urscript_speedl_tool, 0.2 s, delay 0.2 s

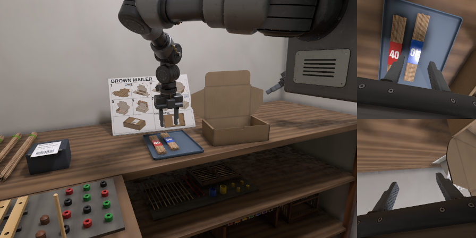R 453 177 1121, -64 57 51, -63 0 -78, 79. L -50 268 925, -3 99 12, 95 0 30, 50. Base. Camera 362, -1 26 96, 100 4 0

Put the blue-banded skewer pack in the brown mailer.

speedl(in_tool([0.000, 0.000, 0.000, 0.00, 0.00, 0.00]), a=5) # right
rq_move(72) # right
speedl(in_tool([-0.015, -0.004, 0.162, -0.01, 0.00, 0.01]), a=5) # left
rq_move(143) # left
set_base([0.000, 0.000, 0.00])
